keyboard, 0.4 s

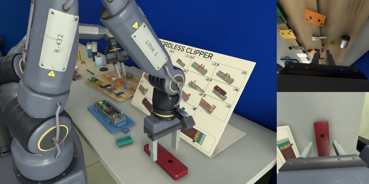R 63 428 491, 0 100 0, -83 0 -55, 68. L -100 421 1063, 23 91 -36, 84 0 54, 20. Base. Camera 469, -1 44 90, 100 3 0

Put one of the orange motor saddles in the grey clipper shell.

L> f12 w1 e1 x20
